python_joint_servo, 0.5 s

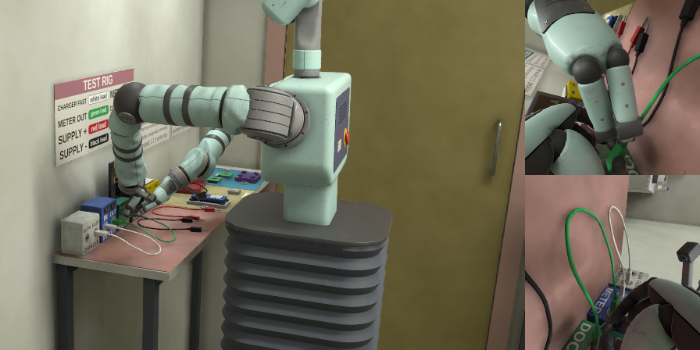R joints 60 55 -93 116 -3 -38 37, 452 -90 57, 76 0 -65, 1 100 0, 7, tips 14 25 90, 15 54 92, 5 36 63. L joints 95 17 -121 77 32 -4 50, 487 -86 38, 34 -4 -94, 0 100 -4, 3, tips 15 -27 90, 17 -48 92, 6 -38 52. Torso joints 335. Base. Camera -278 1605 651, 22 -94 -25, -97 -24 6
right.servo_j([1.055, 0.964, -1.623, 2.021, -0.046, -0.660, 0.647])
right.gripper.move(0.007)
right.move_thumb(0.014, 0.025, 0.090)
right.move_index(0.015, 0.054, 0.092)
right.move_middle(0.005, 0.036, 0.063)
left.servo_j([1.661, 0.293, -2.107, 1.351, 0.564, -0.064, 0.873])
left.gripper.move(0.003)
left.move_thumb(0.015, -0.027, 0.090)
left.move_index(0.017, -0.048, 0.092)
left.move_middle(0.006, -0.038, 0.052)
torso.move(0.335)
base.move(0.000, 0.000, 0.000)

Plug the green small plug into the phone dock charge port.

right.servo_j([1.034, 0.902, -1.615, 1.920, -0.077, -0.620, 0.639])
right.move_index(0.015, 0.054, 0.091)
left.servo_j([1.662, 0.290, -2.110, 1.347, 0.564, -0.059, 0.872])
left.gripper.move(0.000)
left.move_thumb(0.017, -0.041, 0.083)
left.move_index(0.018, -0.036, 0.084)
left.move_middle(0.006, -0.038, 0.053)
